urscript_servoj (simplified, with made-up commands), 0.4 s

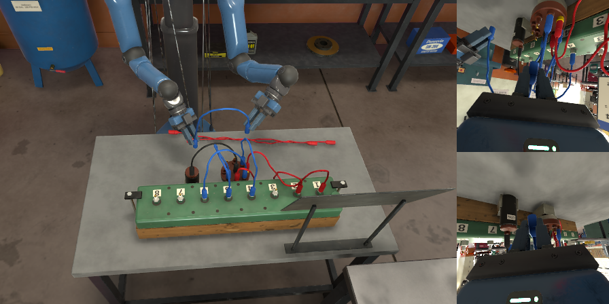R joints -33 4 102 5 -65 -11, 507 89 953, 50 43 -75, -69 72 -4, 18. L joints 32 13 110 53 -102 -58, 540 301 1087, 54 -58 -61, 73 68 0, 18. Torso joints 766. Base. Camera 1398 157 2038, -61 5 -79, 2 100 5
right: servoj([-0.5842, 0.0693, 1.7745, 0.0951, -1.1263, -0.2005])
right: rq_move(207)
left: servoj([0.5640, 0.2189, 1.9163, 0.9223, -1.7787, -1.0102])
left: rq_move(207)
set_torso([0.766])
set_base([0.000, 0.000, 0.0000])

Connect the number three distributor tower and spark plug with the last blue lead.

right: servoj([-0.7218, 0.2187, 1.7076, -0.0890, -1.2002, 0.1389])
right: rq_move(255)
left: servoj([0.5461, 0.4567, 1.5905, 0.8463, -1.6200, -0.9757])
left: rq_move(255)
